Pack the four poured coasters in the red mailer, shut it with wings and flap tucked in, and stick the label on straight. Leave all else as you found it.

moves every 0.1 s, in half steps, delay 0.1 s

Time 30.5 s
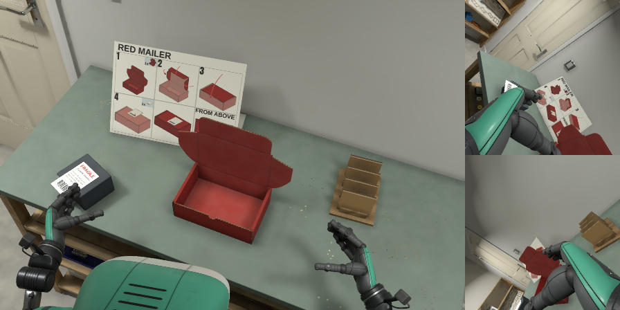C552 R562768392408488538539496592096t515488623i521606624m504606625r487607622l472604602e551806287 L417769423573500568567486427096t515512623i521394624m504394625r487393622l472396602e393806298

hold
B503503500
B510509499
B520518498
B530526498
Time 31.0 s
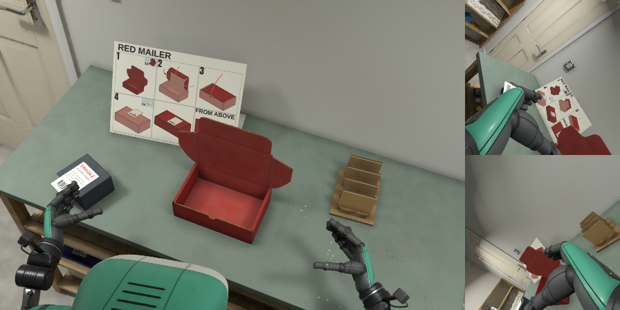C552 R560767395409487539539496592096t515488623i521606624m504606625r487607622l472604602e547806291 L414768426574500568567487427096t515512623i521394624m504394625r487393622l472396602e390806302

B536532498
B539535497
B540536497
B538533497
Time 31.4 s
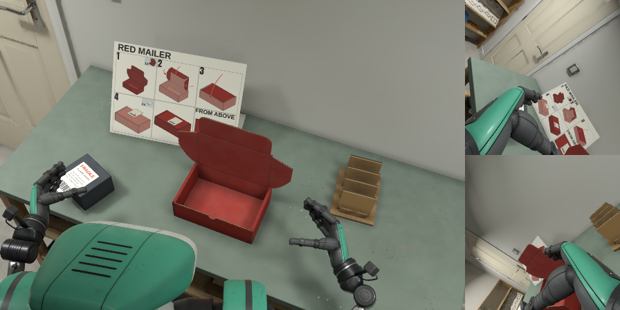C552 R546768412409488539540496592096t515488623i521606624m504606625r487607622l472604602e534806307 L400769444574500567566486427096t515512623i521394624m504394625r487393622l472396602e376806319

B532528498
B524521498
B514513499
hold
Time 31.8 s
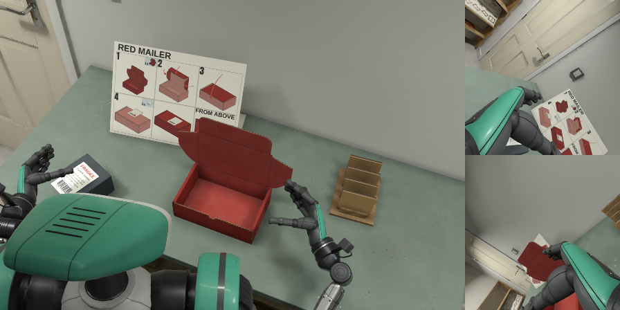C552 R537768423409488540541496591096t515488623i521606624m504606625r487607622l472604602e526806317 L392769456575500567566486426096t515512623i521394624m504394625r487393622l472396602e368806329

hold
hold
hold
hold
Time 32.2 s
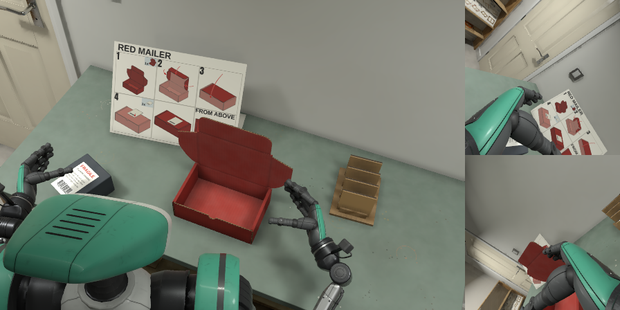C552 R538768422409488540541496591096t515488623i521606624m504606625r487607622l472604602e524806318 L392769455575500567566486426096t515512623i521394624m504394625r487393622l472396602e367806331

hold
hold
hold
hold
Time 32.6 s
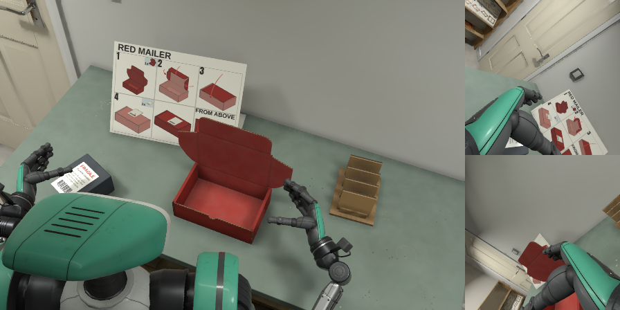C552 R537767422409488540540496591096t515488623i521606624m504606625r487607622l472604602e524806318 L392769455575500567566486426096t515512623i521394624m504394625r487393622l472396602e367806331

hold
R501498501497500494500t500502501i500498501m500498500r500498500l500499501
R504498501495500487500t500507501i500493501m500492500r500492500l500495503
R507498501492500479500t500511501i500489501m500488500r500488500l500492504
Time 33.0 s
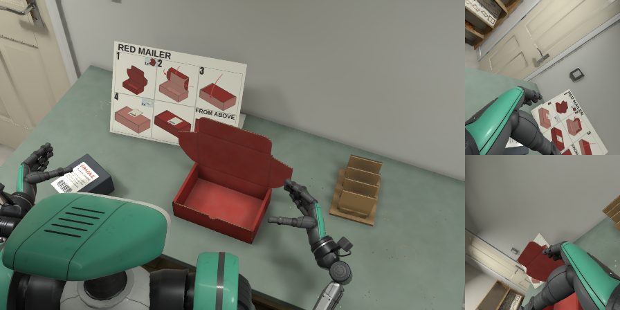C552 R538768423409492540540496591096t515491624i521602625m504603625r488603622l472603603e527805318 L392769455575500567566486426096t515512623i521394624m504394625r487393622l472396602e367806331

R510498501489500471500t500512500i500487500m500488500r500488500l500492504
R510496504486500465500t500512500i500489500m500488500r500488500l501492504
R512494505486500462500t500512500i500489500m500488500r500488500l501492503
R510496504486500462500t500514500i500488500m500488500r500488500l501489502
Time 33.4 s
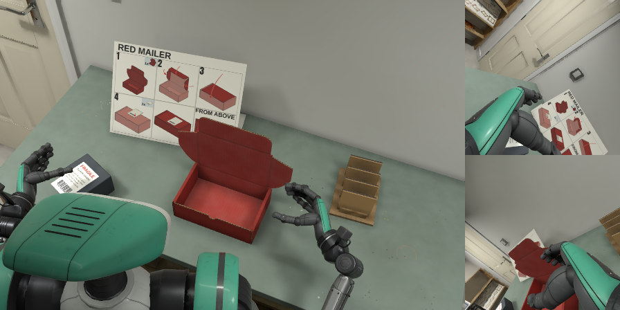C552 R539768423409514539539495592069t515504624i521588625m504589625r488589622l472593608e534801317 L392769455575500567566486426096t515512623i521394624m504394625r487393622l472396602e367806331

R510496504484500464500t500513500i500489500m500488500r500488500l500488501
R510496504484500464500t500511500i500488500m500488500r500488500
R512498505486500462500t500509500i500488500m500488500r500488500l499491499
R515500508486500462500t500509500i500494500m500495500r500495500l499491499
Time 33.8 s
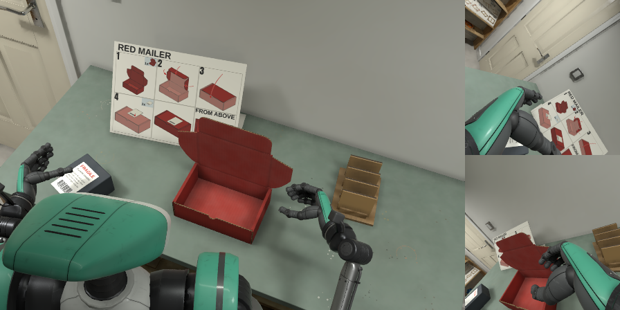C552 R542769424418546535537495593036t515521624i521571626m504572625r488572622l473577610e547792316 L392769455575500567566486426096t515512623i521394624m504394625r487393622l472396602e367806331

R517500511486500462500t500502500i500495500m500495500r500495500l500492500
R520502513486500462500t500503500m500497500l500495500
R523504516487500464500i500497499m500498499
R525506517484500464500t501511498i500493499m500497499
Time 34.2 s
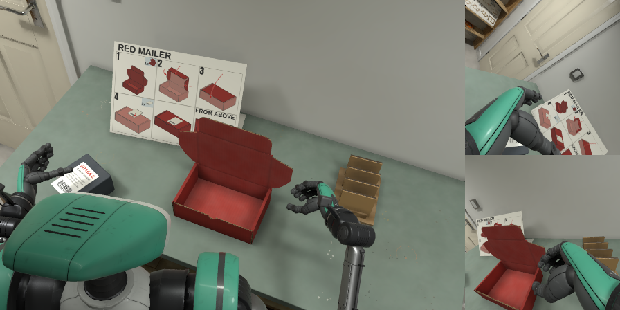C552 R547771426434569529535494593026t515525624i521566625m504567625r488567622l472569609e557784319 L392769455575500567566486426096t515512623i521394624m504394625r487393622l472396602e367806331

R526506516484500464500t500501500i500499500m500499500
R526506516486500462500t500507499i500497500m500498500
R526508519486500462500t499497501i500503501m500501501
R526508519486500462500i500503500
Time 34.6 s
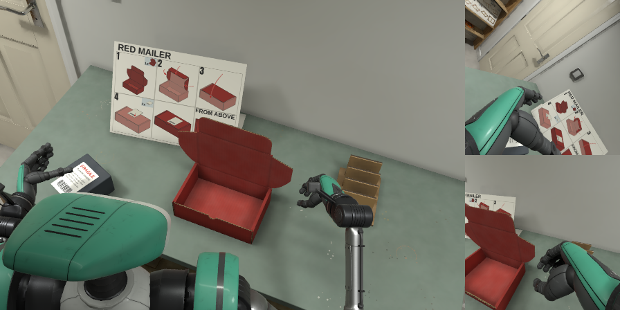C552 R554773430455587520533495594018t515531624i521563625m504565625r488567622l472569609e565775323 L392769455575500567566486426096t515512623i521394624m504394625r487393622l472396602e367806331

R528510520486500462500m500501500
R535516524486500462500t500498500e529450521
R544522526486500462500
R555526531486500462500
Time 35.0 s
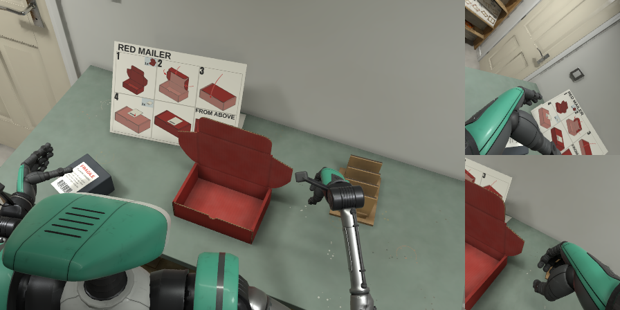C552 R561776434477597512532496595024t515528624i521566625m504566625r488567622l472569609e570767327 L392769455575500567566486426096t515512623i521394624m504394625r487393622l472396602e367806331

R563530535486500462500
R567536537486500462500
R568536538486500462500
R568536538486500462500
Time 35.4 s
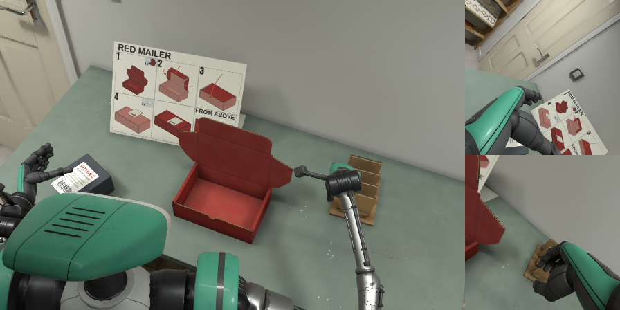C552 R575784441504600501531498595024t515527624i521566625m504566625r488567622l472569609e575757334 L392769455575500567566486426096t515512623i521394624m504394625r487393622l472396602e367806331

R567536539487500461500
R564534537488500462500
R560532533487500467500
R547526526490500475500
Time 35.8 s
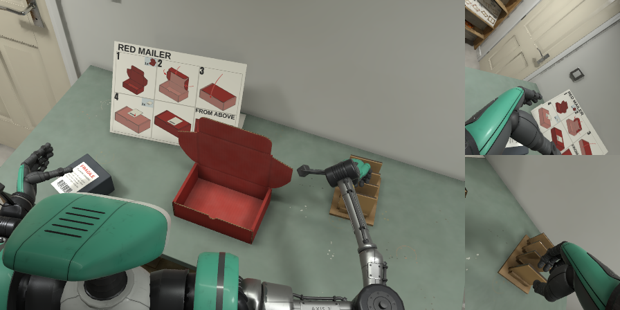C552 R590791448530595491530500595024t515527624i521566625m504566625r488567622l472569609e577747344 L392769455575500567566486426096t515512623i521394624m504394625r487393622l472396602e367806331

R531516517495500482500
R515508508
hold
hold
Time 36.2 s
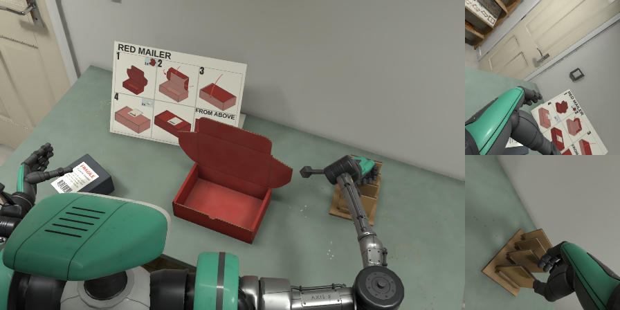C552 R596794452540591487530500595024t515527624i521566625m504566625r488567622l472569609e577742350 L392769455575500567566486426096t515512623i521394624m504394625r487393622l472396602e367806331

hold
R497520494
R495538490499500499500
R495542490
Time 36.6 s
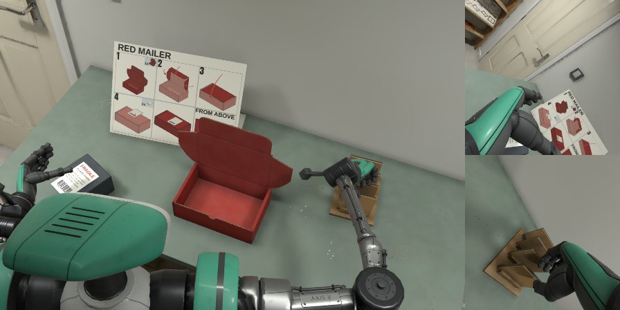C552 R596797451540591487530500595024t515527624i521566625m504566625r488567622l472569609e577742350 L392769455575500567566486426096t515512623i521394624m504394625r487393622l472396602e367806331

R497534494
R499520499
hold
hold
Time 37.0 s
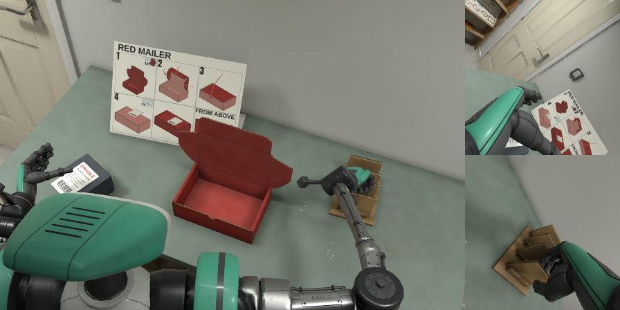C552 R595803450541590487530501595024t515527624i521566625m504566625r488567622l472569609e577743350 L392769455575500567566486426096t515512623i521394624m504394625r487393622l472396602e367806331

hold
Rt500505500i500496500m500496500r500495500l500495500
hold
Ri500496500m500495500r500495500l500495500
Rt500504500i500496500m500495500r500494500l500495500
Rt500504500i500496500m500495500r500495500l500495500
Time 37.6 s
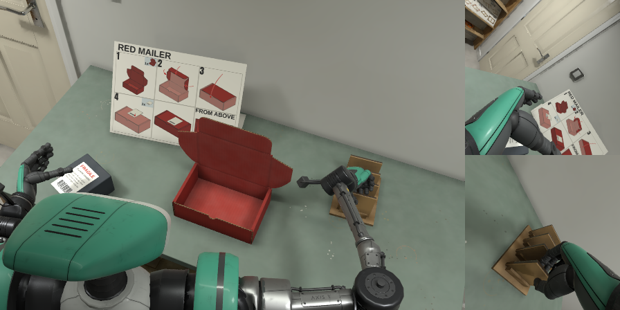C552 R595803450541590487530501595015t515532624i521562625m504562625r488561622l472563609e577743350 L392769455575500567566486426096t515512623i521394624m504394625r487393622l472396602e367806331

Rt500504500i500496500m500495500r500494500l500495500
Rt500504500i500495500m500495500r500494500l500495500
Rt500504500m500495500r500494500l500495500
Rt500499500i500495500m500497500r500500499l501495500
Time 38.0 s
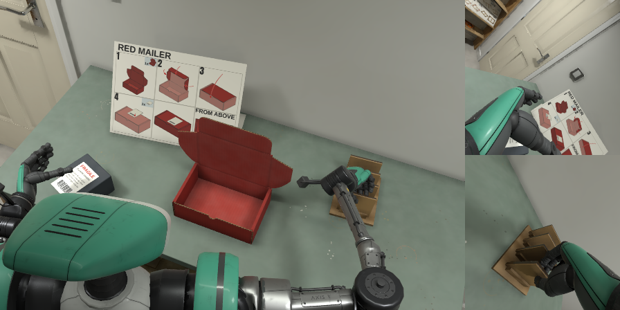C552 R595803450541590487530501595006t515535625i521557625m504556625r487555622l472557609e577743350 L392769455575500567566486426096t515512623i521394624m504394625r487393622l472396602e367806331

Ri500495500m500501500
Rt500503499m500499499r500499499
Rt501513496i500497498m500497498r500499500l500498500
Rt502521493i499494496m500494498
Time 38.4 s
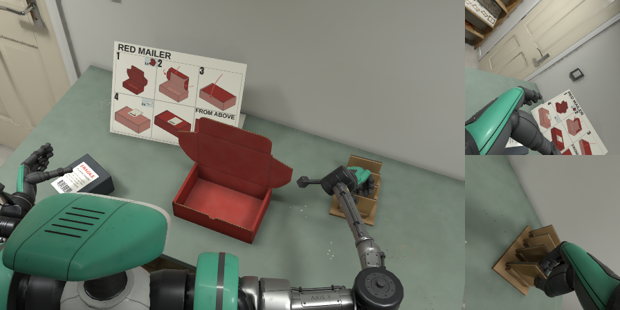C552 R595803450541590487530501595006t515533625i521554626m504555625r487555621l473553609e577743350 L392769455575500567566486426096t515512623i521394624m504394625r487393622l472396602e367806331

Rt503525491i499490495m500494498r501498499
Rm501493497r501497499
Rt502522492
hold
Rr500496498
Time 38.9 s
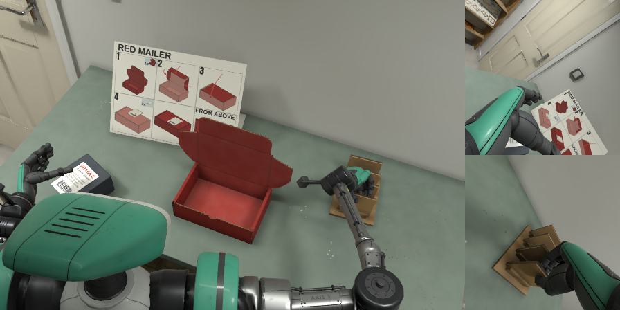C552 R595803450541590487530501595003t515537625i521555625m505555625r488554622l473551609e577743350 L392769455575500567566486426096t515512623i521394624m504394625r487393622l472396602e367806331

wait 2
R500494500
R500484500
R494468497500500500500
R486452495497496500500
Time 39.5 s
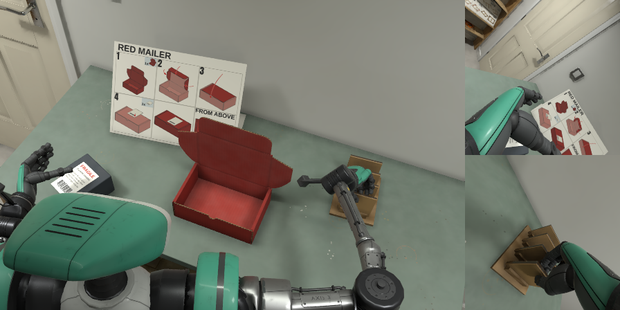C552 R595801450541590486530501595003t515537625i521555625m505555625r487554621l473551609e577743349 L392769456575500567566486426096t515512623i521394624m504394625r487393622l472396602e367806331

R467446489493488496500
R443450483487480494500
R424454477484474494500i499487495r500499500
R414458473480470492500
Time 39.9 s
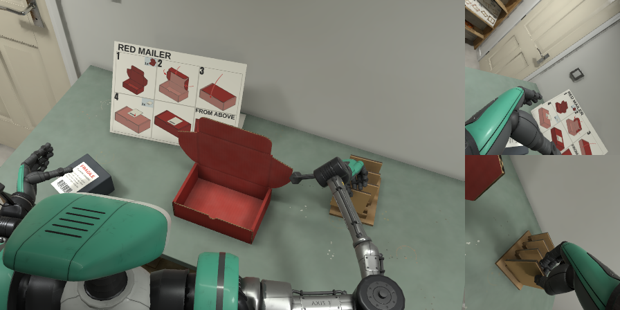C552 R587790447545588486520506598002t516537625i521555625m505554625r488552620l473551609e577744347 L392769455575500567566486426096t515512623i521394624m504394625r487393622l472396602e367806331

R408460470478468491500
R405460470478466491500
R405464473480466492500t501521492m500492496
R410472477478466491500
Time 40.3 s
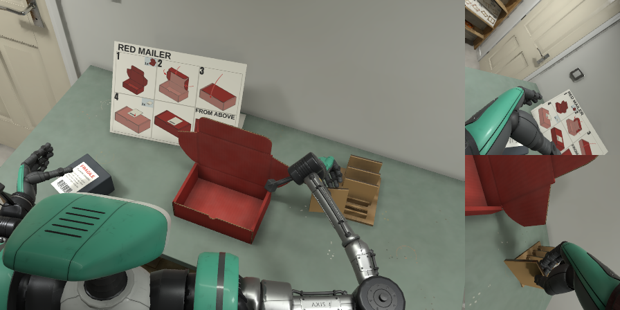C552 R568782441554583486497519598002t516537625i521555626m505554626r487552621l473551609e577744347 L392769455575500567566486426096t515512623i521394624m504394625r487393622l472396602e367806331

R413486483478466491500
R414498487478466491500
R417506490478466491500e495458544
R420510492480468492500e491462549
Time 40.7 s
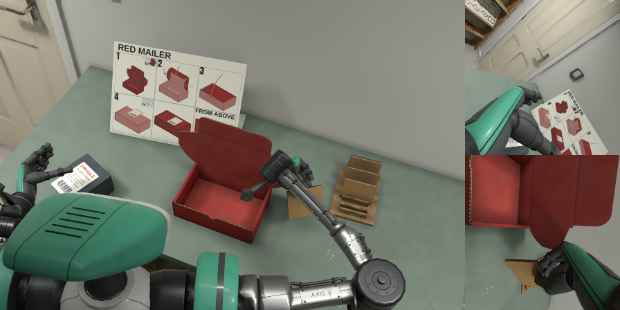C552 R549779437564576489473536589002t516537625i521555626m504554625r487552621l473551609e577735355 L392769455575500567566486426096t515512623i521394624m504394625r487393622l472396602e367806331

R420514495480468492500e487460553
R422512499480466492500e480450558
R425514505480466492500
R430514515481466491500
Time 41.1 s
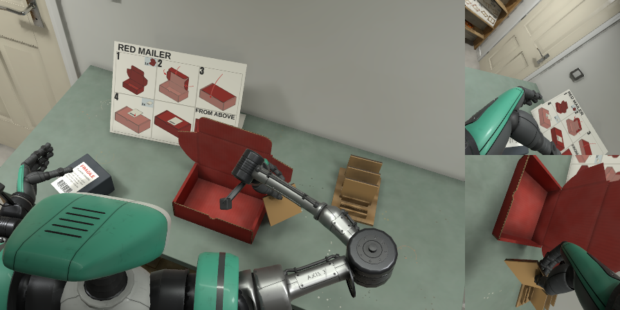C552 R535782436570571494457549576002t516537625i521555626m504554625r487552621l473551609e574728364 L392769455575500567566486426096t515512623i521394624m504394625r487393622l472396602e367806331

R433518523481466491500
R436520531480466492500
R441522535480468492500
R441520535481468491500e449486570
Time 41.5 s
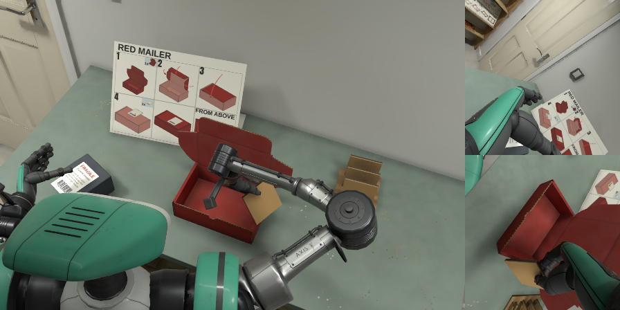C552 R521786442576565502445562555002t516537625i521555626m504554625r487552621l473551609e565718379 L392769455574500567566486426096t515512623i521394624m504394625r487393622l472396602e367806330

R442520534483466492500t500520492r500499500e451494563
R443520532483468492500
R453514528484474494500
R466510520488480495500
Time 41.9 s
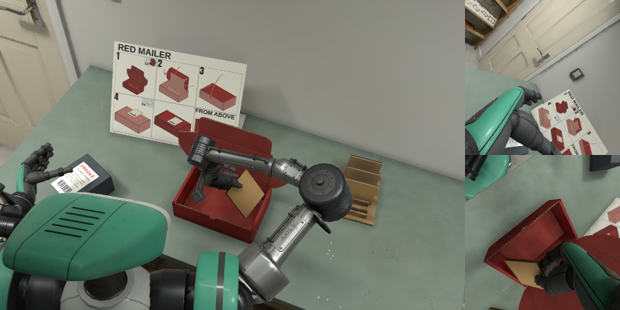C552 R509790449578561511439572532002t516537625i521555626m504554625r487551621l473551609e554715393 L392769455574500567566486426096t515512623i521394624m504394625r487393622l472396602e367806331

R482506511494488497500
hold
R500500500
R500498500
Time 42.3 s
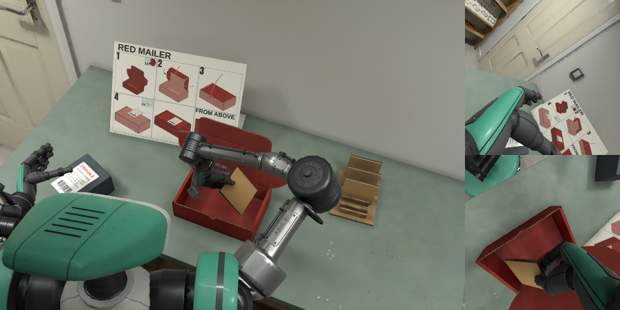C552 R506791451578560514438575525002t516537625i521555626m504554625r487551621l473551609e549715398 L392769455575500567566486426096t515512623i521394624m504394625r487393622l472396602e367806331

hold
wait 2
R501498499
hold
hold
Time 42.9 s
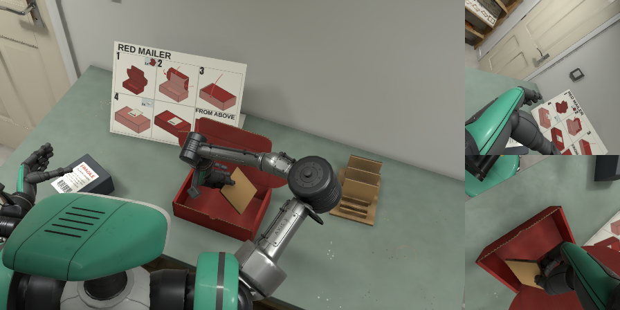C552 R506791451578560514438574525002t516537625i521555626m504554625r487551621l473551609e549715398 L392769455575500567566486426096t515512623i521394624m504394625r487393622l472396602e367806330

R500498500
Rt499520492m500491495r501499500
R500502500
R497528497497500494500
R493556496495500487500
R487580496495500485500e460534544
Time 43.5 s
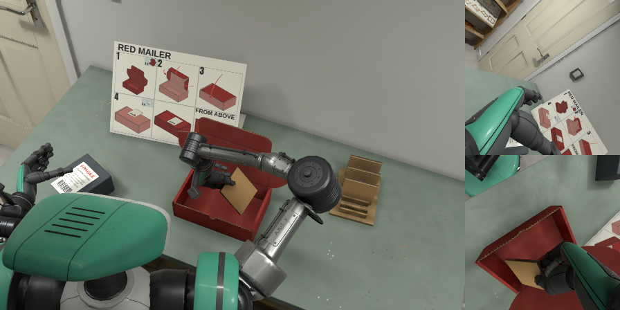C552 R506795451580559513440576524002t515537625i521555626m503554625r488551621l473551609e546716401 L392769455575500567566486426096t515512623i521394624m504394625r487393622l472396602e367806330

R487588496494500486500e468558544 Le501502499
R493568496495500490500e484558529
R500538497e498536511
R501514499e503518503
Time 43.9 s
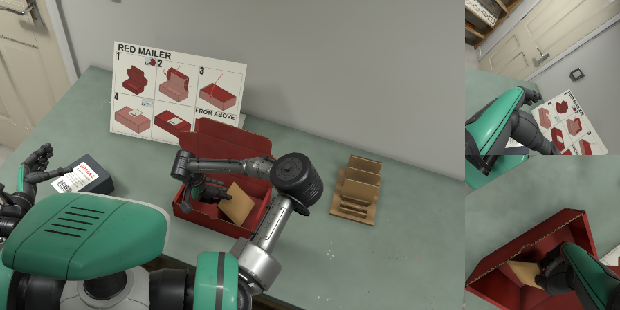C552 R504810450585552511447582521002t515537625i521555626m503554625r488551621l473551609e541726407 L392769456575500567566486426096t515512623i521394624m504394625r487393622l472396602e367806331

Re503506500
hold
R500500500
hold
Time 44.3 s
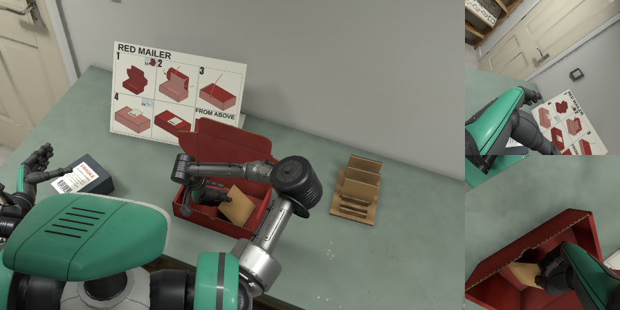C552 R504811450585552511447582521002t515537625i521555625m503554625r488551621l473551609e542727407 L392769455575500567566486426096t515512623i521394624m504394625r487393622l472396602e367806331

hold
hold
R500500497
hold
hold
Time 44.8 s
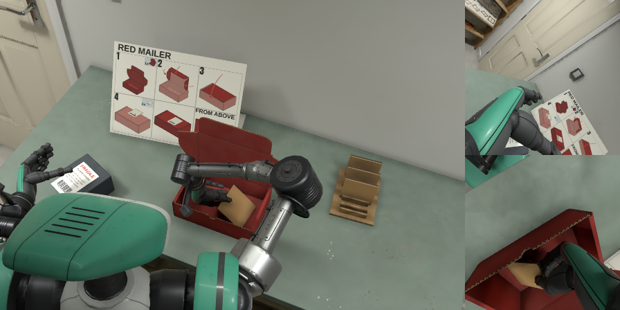C552 R504811450585552511447582521002t515537625i521555625m503554625r488551621l473551609e541727407 L392769455575500567566486426096t515512623i521394624m504394625r487393622l472396602e367806331

R500500500
hold
Rt499510497i500494498m501496498
Rt501500500i500499500m500499500r500499500
Rt500499500i500501500m500501500r500501500l500501500
Rt500499500i500502500m500502500r500502500l500502500
Rt499499499i500502499m500502499r500503500l500503500
Rt500498500i500503500m500503500r500504500l500504500
Rt500493500i500508500m500508500r500511500l499511500
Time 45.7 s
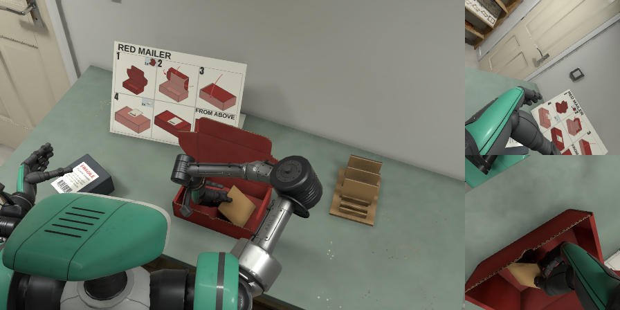C552 R504812450585552511447582521007t515534625i521557626m503556625r488553621l473553609e541727407 L392769455575500567566486426096t515512623i521394624m504394625r487393622l472396602e367806331

Rt500493500i500508500m500509500r500512500l500510500
Rl500508500
Rm501504500l500507500
Rm501501500r499502500l500505500
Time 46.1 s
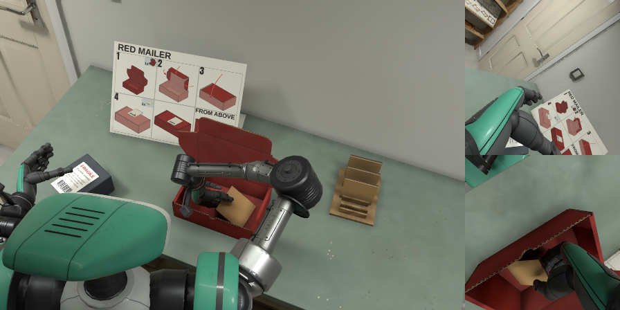C552 R504812450585552511447582521023t515528625i521566625m503566625r488565621l472564609e541727407 L392769455575500567566486426096t515512623i521394624m504394625r487393622l472396602e367806331

hold
hold
R499500499m500499500
R498500496
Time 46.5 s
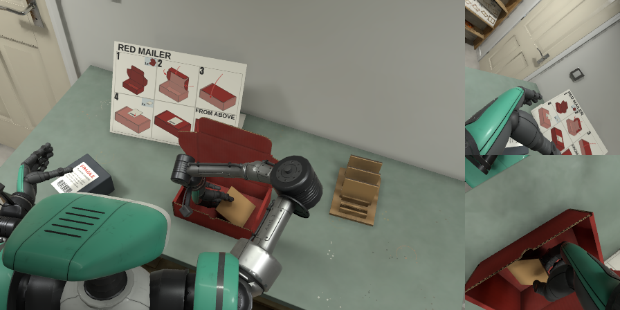C552 R504812450585552511447582521025t515527625i521567625m504567625r487567621l472569609e541727407 L392769455575500567566486426096t515512623i521394624m504394625r487393622l472396602e367806331

Ri499499500
R496500499502500504500
R490506502505500510500
R483512504508500518500
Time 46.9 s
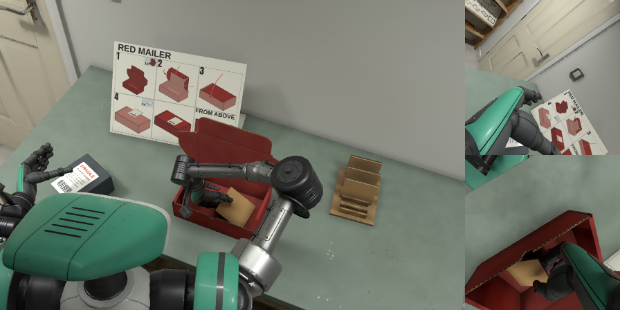C552 R503812449584553512445581522025t515527625i521566626m504567626r487567621l472569609e542727407 L392769455575500567566486426096t515512623i521394624m504394625r487393622l472396602e367806331

R475516507511500526500i501500500e514502491
R471508508514500532500e520488483
R473490508514500535500e529478475
R483460506513500533500e539472463
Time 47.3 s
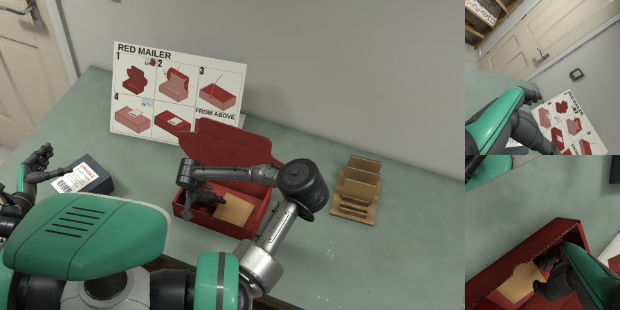C552 R497815451572567517431567528024t515527625i521566626m504566625r487567621l472569609e545727405 L392769456575500567566486426096t515512623i521394624m504394625r487393622l472396602e367806331

R497428500513500531500e547456445
R513406495513502528500e555456431
R525404488511506524500
R543408485511512518500
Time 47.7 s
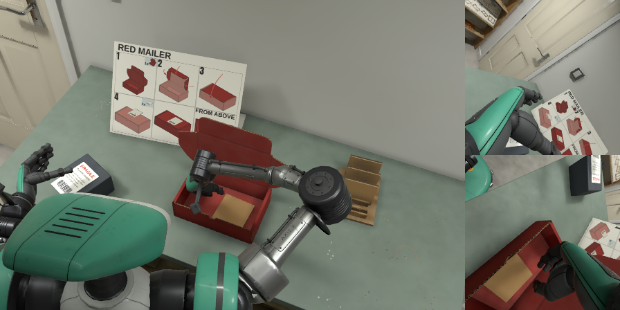C552 R497800451556580523419547534024t515527625i521566626m504566625r487567621l472569609e554719395 L392769455575500567566486426096t515512623i521394624m504394625r487393622l472396602e367807331

R561426477510522512500
R565448476509526508500
R559466480507524504500
R550476484504522501500
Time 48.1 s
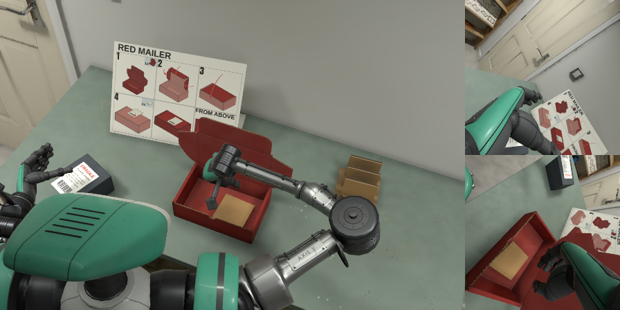C552 R508786447552583522421536550024t515527625i521566626m504566625r487567621l472569609e567719377 L392769455575500567566486426096t515512623i521394624m504394625r487393622l472396602e367807331

R545480484504522501500
R543480485504520501500
R545480484504520501500
R546478485504520501500
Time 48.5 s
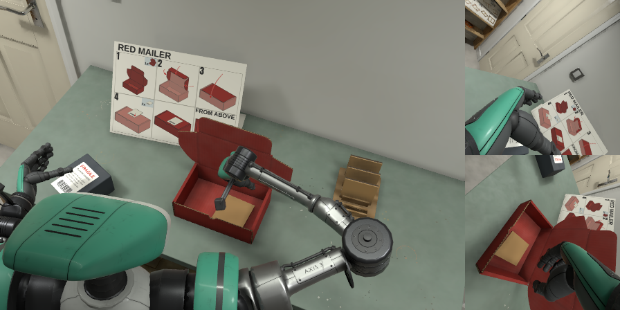C552 R518782444553583517429533562024t515527625i521566626m504566625r487567621l472569609e572724368 L392769455575500567566486426096t515512623i521394624m504394625r487393622l472396602e367807331

R546478485504520501500
R543478485506520503500
R545480487506520503500
R546480488504518501500
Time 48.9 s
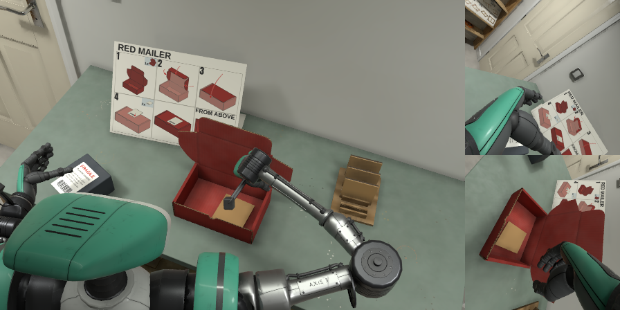C552 R529776440553584512439528575024t515527625i521566626m504566625r487567621l472569609e576732357 L392769455575500567566486426096t515512623i521394624m504394625r487393622l472396602e367807331

R546482488504518501500
R545482492504520501500
R547486496506520503500
R548486503506520503500
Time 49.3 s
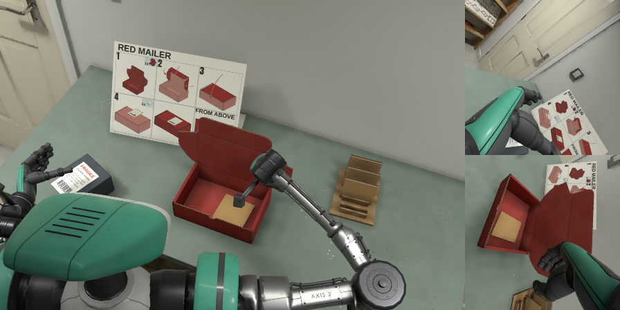C552 R538773439553584508450524583024t515527625i521566626m504566625r487567621l472569609e577738351 L392769455575500567566486426096t515512623i521394624m504394625r487393622l472396602e367807331

R550488505504520501500
R550492508504520501500
R549496512506518503500
R549500515506518503500
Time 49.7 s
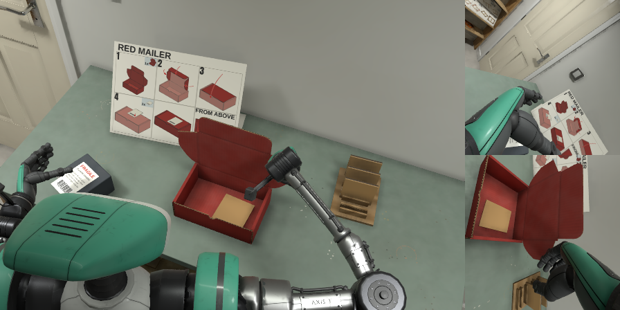C552 R548771440553585504461521590024t515527625i521566626m504566625r487567621l472569609e577741349 L392769455575500567566486426096t515512623i521394624m504394625r487393622l472396602e367807331

R549502515506520503500
R547506516504520501500
R546512518504520501500
R536512514504514501500
